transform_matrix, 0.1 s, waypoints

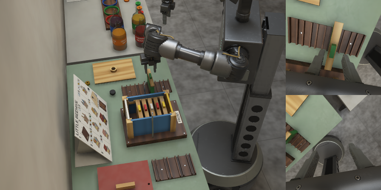R 449 -283 1089, 0 0 -100, -18 -98 0, 70. L 506 0 917, 0 0 -100, -94 -33 0, 40. Base. Camera 247 1534 2382, 14 -67 -73, -99 -17 -3
right matrix: 0.984 -0.177 0.003 0.449 -0.177 -0.984 -0.001 -0.283 0.003 0.001 -1.000 1.089; gripper: 0.070
left matrix: 0.333 -0.943 -0.001 0.506 -0.943 -0.333 0.002 0.000 -0.003 0.000 -1.000 0.917; gripper: 0.040
base: 0.000 0.000 0.000

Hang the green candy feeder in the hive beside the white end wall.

right matrix: 0.984 -0.179 0.000 0.448 -0.179 -0.984 0.002 -0.282 0.000 -0.001 -1.000 1.089
left matrix: 0.333 -0.943 0.000 0.507 -0.943 -0.333 0.010 0.002 -0.009 -0.003 -1.000 0.883
base: -0.001 0.000 0.000
